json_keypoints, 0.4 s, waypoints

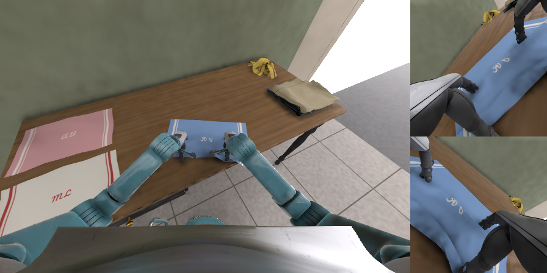R 455 -101 814, 1 0 -100, 100 -7 1, 96, tips 16 -7 123, 21 106 124, 4 106 125. L 455 101 813, 2 0 -100, -100 7 -2, 96, tips 15 13 123, 21 -106 124, 4 -104 125. Base. Head 0 55. Camera 135 0 1367, 57 0 -82, 0 -100 0
{"right": {"points": [453.0, -100.9, 934.1, 396.9, -96.5, 813.3, 512.5, -105.0, 814.9], "thumb": [15.7, -7.3, 123.1], "index": [20.9, 105.9, 124.1], "middle": [4.2, 106.0, 125.3]}, "left": {"points": [452.9, 100.2, 933.5, 397.2, 104.8, 812.4, 512.9, 96.7, 814.6], "thumb": [14.8, 12.8, 122.7], "index": [21.1, -105.8, 124.2], "middle": [4.1, -104.4, 125.0]}, "base": [0.0, 0.0, 0.000], "head": [-0.001, 0.960]}

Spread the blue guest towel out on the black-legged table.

{"right": {"points": [452.1, -100.6, 940.3, 396.0, -96.4, 819.5, 511.7, -104.8, 821.2], "thumb": [16.1, -7.7, 123.1], "index": [20.8, 105.3, 124.5], "middle": [4.2, 106.4, 124.9]}, "left": {"points": [453.7, 100.6, 939.9, 396.6, 105.3, 819.6, 512.3, 97.2, 820.3], "thumb": [14.6, 12.6, 122.7], "index": [21.0, -105.7, 124.7], "middle": [4.6, -103.6, 126.2]}}
